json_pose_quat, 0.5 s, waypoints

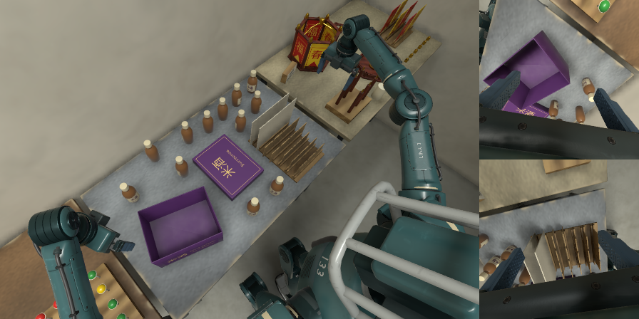R 584 -463 307, -1 -1 -100, -98 -21 1, 110. L 465 436 319, 6 -11 -99, 85 53 -1, 110. Base. Camera 183 259 1008, 37 -29 -88, -55 -83 4
{"right": {"position": [0.584, -0.463, 0.307], "rotation": [0.008, 0.778, -0.628, -0.002], "gripper": 0.110}, "left": {"position": [0.465, 0.436, 0.319], "rotation": [0.054, 0.484, 0.873, -0.034], "gripper": 0.110}, "base": [0.000, 0.000, 0.000]}

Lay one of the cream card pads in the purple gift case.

{"left": {"position": [0.465, 0.435, 0.319]}, "base": [0.030, 0.072, -0.005]}
